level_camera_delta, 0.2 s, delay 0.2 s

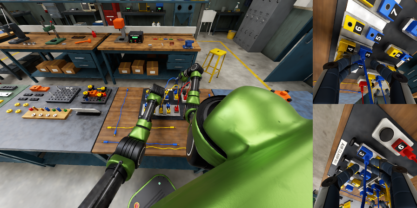R 193 614 745, -28 96 -4, 59 14 -79, 26, tips 0 -21 145, 12 21 146, -12 22 147. L 30 613 575, 22 95 22, -32 -14 94, 25, tips 0 21 146, 12 -20 146, -12 -21 146. Base. Head -38 48. Camera 732, 0 75 66, 100 0 0

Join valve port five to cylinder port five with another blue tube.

R514405506504495497499t500500500i500499500m500499500 L460417468497495501499t500499500i500501501m500501500 B500500500 E501500
